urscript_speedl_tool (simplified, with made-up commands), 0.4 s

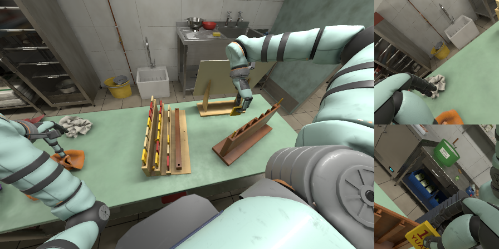R 220 334 369, 0 100 -4, 24 -4 -97, 3, tips 13 31 104, 20 48 105, 5 47 105. L -390 366 216, 0 100 0, 48 0 -88, 81, tips 13 10 103, 18 -89 104, 3 -90 105. Base. Head -29 46. Camera 605, 3 77 64, 100 -4 0

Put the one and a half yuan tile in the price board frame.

right: speedl(in_tool([0.124, 0.077, 0.090, 0.05, 0.04, -0.82]), a=5)
right: rq_move(255)
right: set_thumb([0.000, 0.000, 0.000])
right: set_index([0.000, 0.000, 0.000])
right: set_middle([0.000, 0.000, 0.000])
left: speedl(in_tool([0.000, 0.000, 0.000, 0.00, 0.00, 0.00]), a=5)
left: rq_move(0)
left: set_thumb([0.000, 0.000, 0.000])
left: set_index([0.000, 0.000, 0.000])
left: set_middle([0.000, 0.000, 0.000])
set_base([0.000, 0.000, 0.000])
set_head([0.00, 0.00])
